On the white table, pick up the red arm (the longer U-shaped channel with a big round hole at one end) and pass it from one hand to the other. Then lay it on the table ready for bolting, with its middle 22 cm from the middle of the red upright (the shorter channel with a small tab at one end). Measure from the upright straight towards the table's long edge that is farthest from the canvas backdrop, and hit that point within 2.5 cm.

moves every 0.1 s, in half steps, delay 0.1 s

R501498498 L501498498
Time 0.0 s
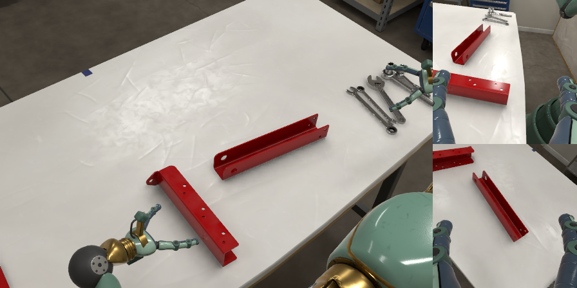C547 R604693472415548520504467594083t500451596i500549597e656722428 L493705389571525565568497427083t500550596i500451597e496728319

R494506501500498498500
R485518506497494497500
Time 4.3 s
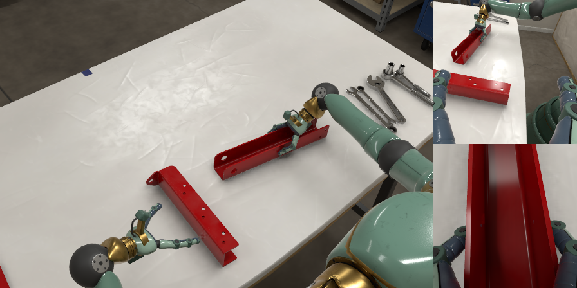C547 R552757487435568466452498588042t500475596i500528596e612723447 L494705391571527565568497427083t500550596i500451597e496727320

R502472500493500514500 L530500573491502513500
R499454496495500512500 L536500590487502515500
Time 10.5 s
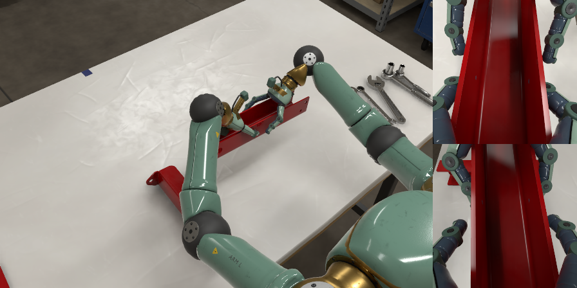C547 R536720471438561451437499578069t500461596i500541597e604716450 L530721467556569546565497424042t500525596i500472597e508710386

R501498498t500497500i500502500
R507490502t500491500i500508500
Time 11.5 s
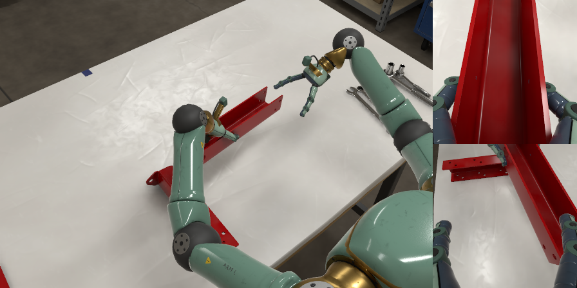C547 R556709479430562463453499588083t500450596i500549597e621713452 L516725466546569556577501436042t500525596i500472597e503712381

R554482503500520500500 L403522489507466502500
R529490501500512500500 L401520489507466502500
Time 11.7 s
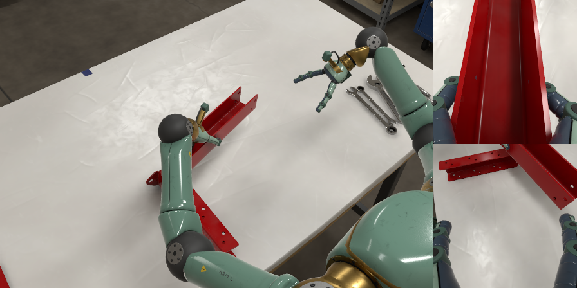C547 R564706480427561471462499593083t500450596i500549597e630713450 L506728465538568563584503446042t500525596i500472597e501714377

R512496499 L403520489507466502500
L405522490505466503500
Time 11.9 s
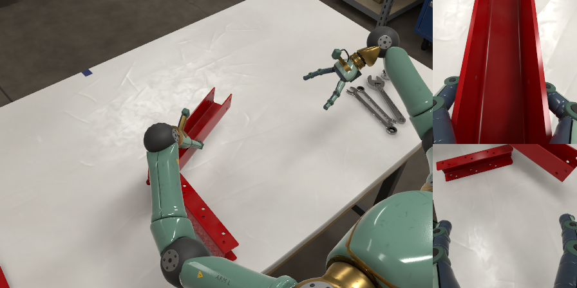C547 R568705481425561475467499594083t500450596i500549597e633712449 L495730464529567568590505457042t500525596i500472597e499714374

R501498496 L409520491505468503500
L423514490507474504500
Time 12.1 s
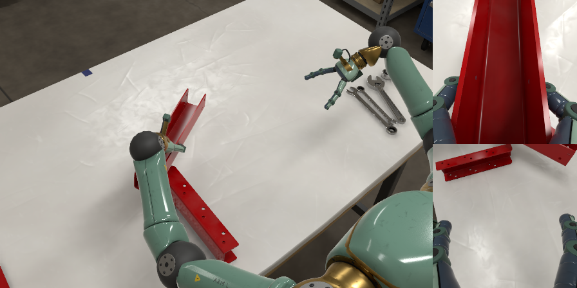C547 R568705481425561475468499595083t500450596i500549597e634712449 L485734464519567572595506469042t500525596i500472596e498714373

L442510489507480502500
L469502491502488501500
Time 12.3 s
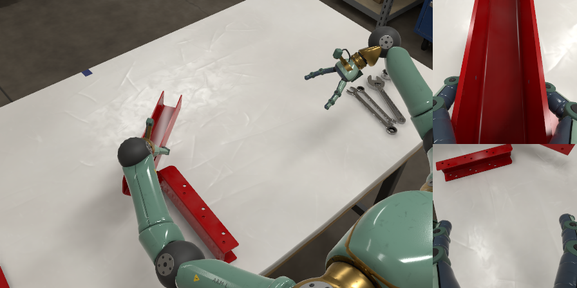C547 R568705481425561475467499595083t500450596i500549597e634712449 L476736463511565575597508479042t500525596i500472596e497714373

hold
hold
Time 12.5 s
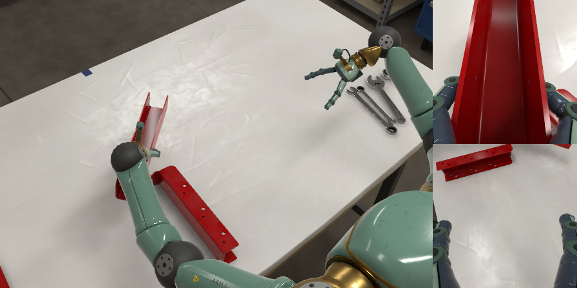C547 R568705481425561475467499595083t500450596i500549597e634712449 L471737463507565576598508484042t500525596i500472596e497713373

hold
hold
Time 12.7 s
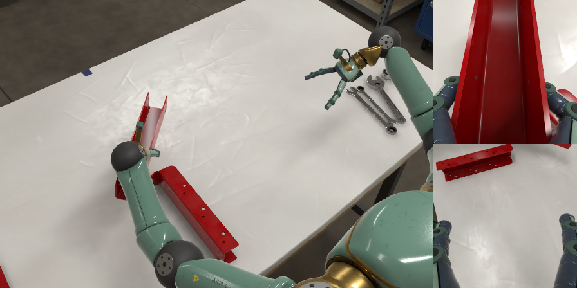C547 R568705481425561475467499595083t500450596i500549597e634712449 L472737463506565575598509484042t500525596i500472597e497713373

R501500496 L501492496e506504509
R501506496 Le504506507
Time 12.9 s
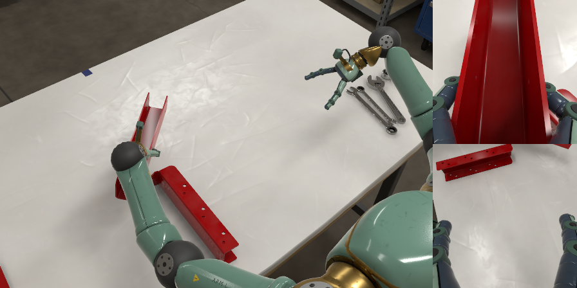C547 R568705481425561475467499595083t500450596i500549597e634712449 L472737463506565575598509484042t500525596i500472597e497713373

R501510496
R499514496e493516504 Le497510503
